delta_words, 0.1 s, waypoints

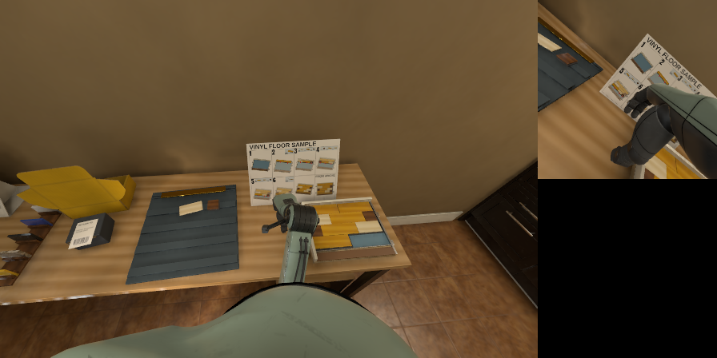R 48 693 407, 0 100 6, -17 -6 98, 77, tips 19 8 149, 30 105 150, 8 105 150, -13 48 80. Base. Head 23 49. Camera 1683, 0 75 66, 100 0 0

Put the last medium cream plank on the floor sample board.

R left 27 down 1 away 4 tipaway 0 open 1t500500500i500500500m500500500r500500499 B500500500
